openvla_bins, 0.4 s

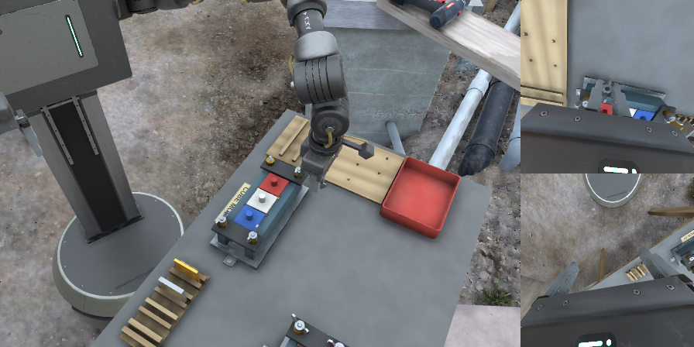R -456 -21 770, -1 64 76, 85 -40 34, 110. L 128 21 976, -1 65 76, -50 65 -56, 17. Base. Camera 1716, 1 -64 -76

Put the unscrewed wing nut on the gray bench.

128 128 128 128 128 128 255 153 165 135 129 129 129 0 128 128 128
